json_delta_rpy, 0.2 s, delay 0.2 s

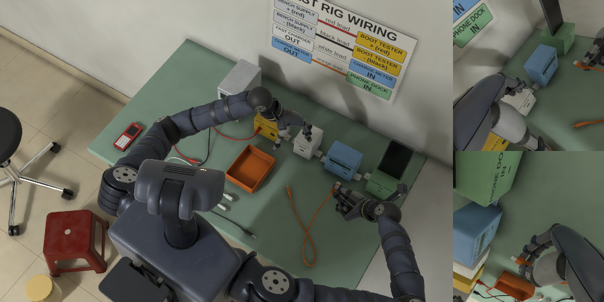R 537 -174 84, 19 97 -16, 3 -17 -99, 4, tips 16 37 124, 23 56 125, 6 55 125, -10 43 56, -22 42 51. L 559 11 158, -23 -17 -96, -85 51 11, 96, tips 15 12 123, 21 -106 124, 4 -106 125, -13 -107 122, -28 -104 102. Base. Camera -230 -374 1569, 39 32 -86, 59 -81 -3

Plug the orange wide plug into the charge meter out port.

{"right": {"position": {"x": 15.3, "y": 1.0, "z": -17.3}, "rotation": {"roll": 0.0, "pitch": -0.6, "yaw": 1.0}, "grip": 0.00}}
